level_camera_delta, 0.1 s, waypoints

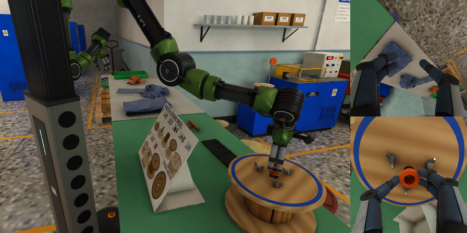R 339 399 614, 1 100 0, -52 0 -85, 36, tips 0 -26 145, 12 27 146, -12 27 146. L -479 229 1462, 2 97 25, -86 -11 49, 46, tips 0 32 146, 12 -31 146, -12 -31 146. Base. Camera 1385, 0 36 93, 100 -1 0

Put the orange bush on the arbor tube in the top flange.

R501510500500500500485t500510498i500492498m500491498 L500500500500500500501i500500500m500500500 B500500500
